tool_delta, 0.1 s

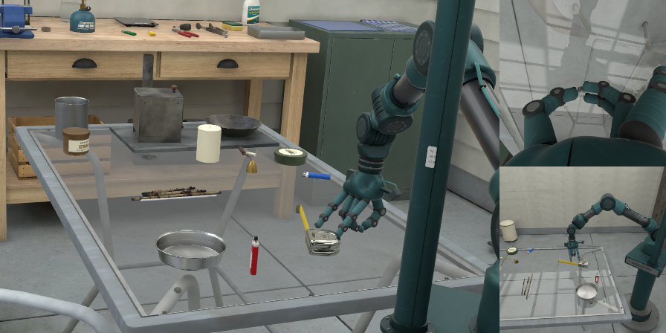R 318 700 1857, -4 100 -3, -82 -5 -56, 7, tips 0 -17 129, 35 102 129, 12 8 131, -12 9 131, -35 103 129. Camera 703, 2 29 96, 100 -8 0

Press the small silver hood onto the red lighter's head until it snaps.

R500500501500500500493t500507496i500494505m500496496r500495496l500494505
